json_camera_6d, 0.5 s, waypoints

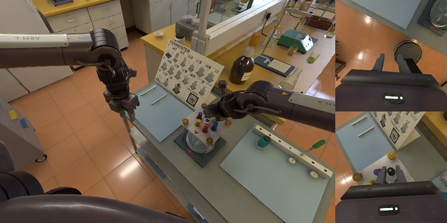R 184 -1 690, -14 8 99, 97 -19 16, 26. L -155 19 600, 0 63 78, 88 36 -30, 37. Base. Camera 750, 0 -63 -78
{"right": {"position": [0.184, -0.001, 0.690], "rotation": [-0.204, -0.978, 0.049, 0.968, -0.194, 0.158], "gripper": 0.026}, "left": {"position": [-0.155, 0.019, 0.600], "rotation": [0.467, -0.690, 0.554, 0.884, 0.361, -0.296], "gripper": 0.037}, "base": [0.000, 0.000, 0.000]}

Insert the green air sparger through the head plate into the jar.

{"right": {"position": [0.189, -0.045, 0.632], "rotation": [-0.204, -0.978, 0.049, 0.968, -0.194, 0.158], "gripper": 0.026}, "left": {"position": [-0.156, 0.019, 0.600], "rotation": [0.467, -0.689, 0.554, 0.884, 0.361, -0.296], "gripper": 0.037}, "base": [0.000, 0.000, 0.000]}
